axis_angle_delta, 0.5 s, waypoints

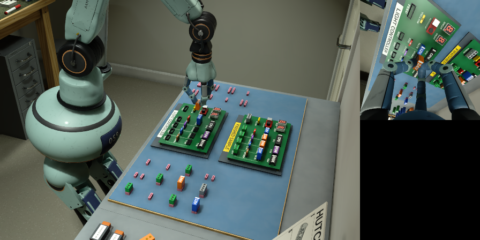R 357 56 987, -1 1 -100, 100 3 -1, 6, tips 0 -15 145, 5 8 143, -5 8 142. Base. Camera 687 -1028 1684, -28 78 -56, 94 35 1

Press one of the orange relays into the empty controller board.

position: 0.3 -2.5 -5.4; rotation: -0.97 0.24 0.08 0.5; gripper: 3.8; thumb: 0.0 3.4 -2.5; index: -3.2 -2.4 -3.7; middle: 3.1 -2.3 -3.5
base: 0.0 0.0 0.0
